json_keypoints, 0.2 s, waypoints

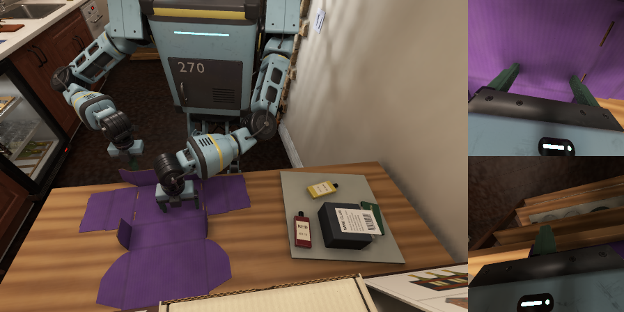R 325 -268 842, 7 0 -100, -21 98 -1, 0. L 476 -45 835, 0 0 -100, -22 98 0, 100. Base. Camera 819 153 1495, -67 -4 -74, -8 100 2
{"right": {"points": [316.5, -268.0, 961.6, 326.9, -277.6, 842.0, 322.7, -258.0, 841.8]}, "left": {"points": [475.9, -45.3, 954.8, 462.9, 13.3, 834.8, 489.2, -103.9, 834.8]}, "base": [0.0, 0.0, 0.000]}

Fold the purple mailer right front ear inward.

{"right": {"points": [344.3, -277.8, 961.5, 350.5, -288.2, 841.7, 345.9, -268.4, 841.5]}, "left": {"points": [475.8, -44.5, 942.8, 462.3, 14.4, 823.0, 488.2, -102.9, 822.7]}}
